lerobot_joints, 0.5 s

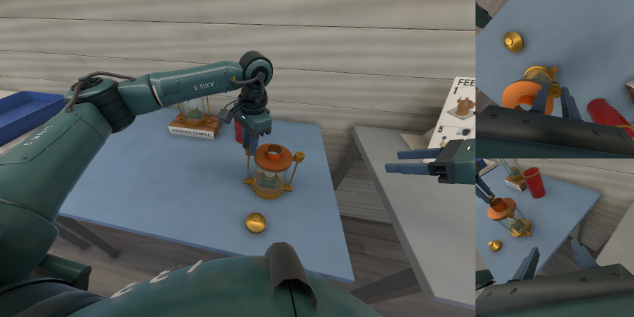R joints 25 71 -14 110 -81 62 -28, 485 -298 194, 49 58 -65, 76 -65 0, 63. L joints 90 22 -83 86 -90 98 -164, 491 70 165, -1 1 -100, 75 66 0, 25. Torso joints 358. Base. Head 13 44. Camera 109 18 490, 70 16 -70, 22 -98 0
{"right_j1.pos": 24.6, "right_j2.pos": 70.9, "right_j3.pos": -13.7, "right_j4.pos": 109.9, "right_j5.pos": -81.0, "right_j6.pos": 61.8, "right_j7.pos": -27.8, "right_grip.pos": 57, "left_j1.pos": 90.1, "left_j2.pos": 22.2, "left_j3.pos": -83.0, "left_j4.pos": 86.4, "left_j5.pos": -90.2, "left_j6.pos": 97.6, "left_j7.pos": -164.3, "left_grip.pos": 23, "t1.pos": 358.1, "forward.pos": 0.0, "left.pos": 0.0, "turn_left.pos": 0.0, "pan.pos": 12.8, "tilt.pos": 44.0}

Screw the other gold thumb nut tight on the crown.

{"right_j1.pos": 24.8, "right_j2.pos": 70.8, "right_j3.pos": -13.6, "right_j4.pos": 109.9, "right_j5.pos": -81.1, "right_j6.pos": 62.1, "right_j7.pos": -27.7, "right_grip.pos": 57, "left_j1.pos": 91.0, "left_j2.pos": 22.5, "left_j3.pos": -84.2, "left_j4.pos": 86.7, "left_j5.pos": -89.5, "left_j6.pos": 96.5, "left_j7.pos": -117.9, "left_grip.pos": 36, "t1.pos": 357.2, "forward.pos": 0.1, "left.pos": 0.0, "turn_left.pos": 0.0, "pan.pos": 12.8, "tilt.pos": 44.0}
